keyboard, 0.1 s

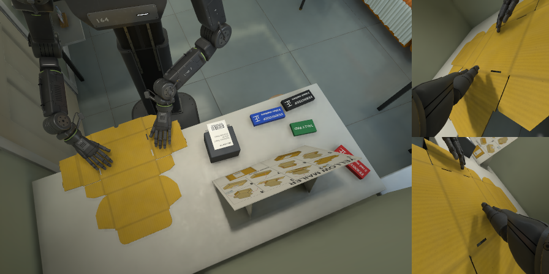R -444 977 335, 1 100 -1, 78 -1 -62, 18, tips 47 87 62, 23 117 85, 6 119 95, -14 118 85, -34 104 70. L -182 977 437, 0 100 -1, 15 1 99, 18, tips 46 -88 62, 22 -117 85, 6 -119 95, -15 -120 83, -34 -104 70. Base. Camera 1740, 0 92 39, 100 0 0

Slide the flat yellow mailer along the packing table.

R> middle -1 4 -4 L> index 0 -1 -2 middle 0 -3 -3
